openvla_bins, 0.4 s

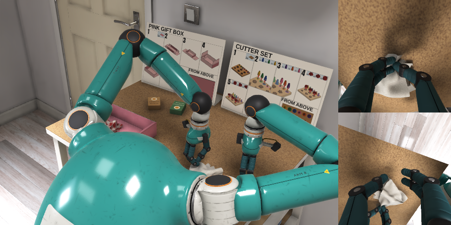R 248 185 1212, -1 85 52, -32 49 -81, 29, tips 0 -23 145, 12 22 147, -12 22 146. L 98 169 1351, -1 85 52, 84 -28 47, 0, tips 0 5 142, 12 -6 145, -12 -6 145. Base. Camera 897, 0 -85 -53

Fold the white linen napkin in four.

128 128 128 128 128 128 59 128 128 128 128 128 128 128 128 128 123 117 128 128 128 128 0 128 128 128 128 128 128 128 128 128 128 128 128
